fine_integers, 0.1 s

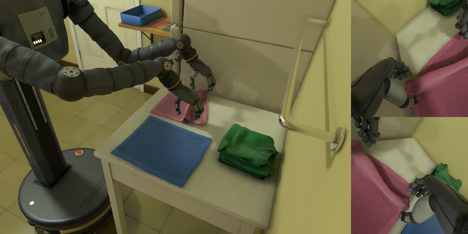R 633 118 843, 0 0 -100, 97 24 0, 52, tips 15 14 124, 21 80 125, 4 80 125, -12 80 121, -27 82 109. L 635 310 848, 0 0 -100, -100 0 0, 52, tips 15 -13 124, 21 -80 126, 4 -81 126, -13 -81 121, -28 -83 109. Base. Camera 833 -635 1422, -25 75 -61, 94 34 4
63345,11840,84308,-19303,-24778,59,5183,1520,1359,12419,2132,8046,12524,362,8040,12542,-1230,8030,12145,-2708,8228,10933,63480,31014,84773,-22191,22228,69,5175,1509,-1345,12432,2091,-7969,12564,369,-8073,12561,-1278,-8097,12134,-2755,-8322,10900,0,0,0

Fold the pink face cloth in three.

63438,11970,83433,-19084,-24951,51,5220,1546,1396,12419,2128,8066,12525,369,7974,12538,-1222,7979,12150,-2712,8239,10931,63494,31027,83984,-22193,22226,68,5172,1506,-1362,12432,2087,-7988,12565,373,-8079,12557,-1274,-8137,12138,-2749,-8335,10871,0,0,0
